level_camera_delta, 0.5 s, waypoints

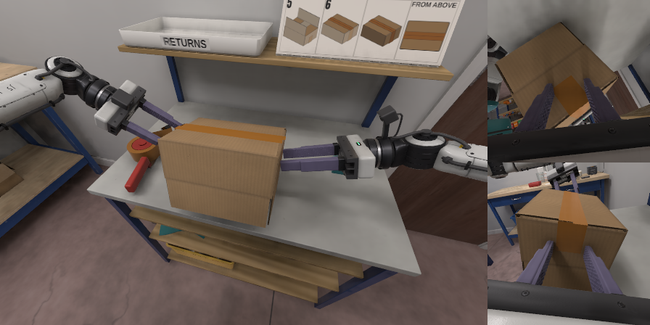R 106 320 324, -94 28 19, 27 29 92, 56. L -182 315 402, 80 59 -8, 26 -23 94, 56. Base. Head 3 46. Camera 1295, 0 72 70, 100 0 0

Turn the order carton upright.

R506492504470495519499 L513494481461494483500 B500500500
